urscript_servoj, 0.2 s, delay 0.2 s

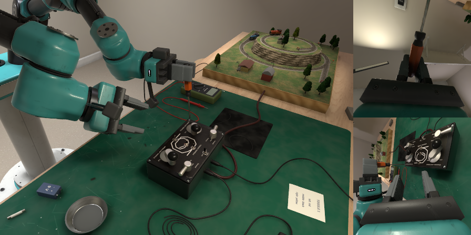R joints -1 63 37 37 47 156, 927 -160 149, 56 66 -50, 25 -71 -66, 44. L joints -21 71 41 49 -40 -60, 964 8 205, 98 18 4, -18 98 -8, 17. Camera 1196 -489 465, -37 71 -60, 87 49 4
servoj([-0.0191, 1.1065, 0.6402, 0.6451, 0.8245, 2.7271]) # right
rq_move(135) # right
servoj([-0.3589, 1.2464, 0.7172, 0.8591, -0.7065, -1.0419]) # left
rq_move(208) # left

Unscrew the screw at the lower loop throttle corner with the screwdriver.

servoj([-0.0186, 1.1061, 0.6415, 0.6484, 0.8229, 2.7242]) # right
servoj([-0.3104, 1.1635, 0.9603, 0.1864, -0.5471, -0.4987]) # left
rq_move(255) # left
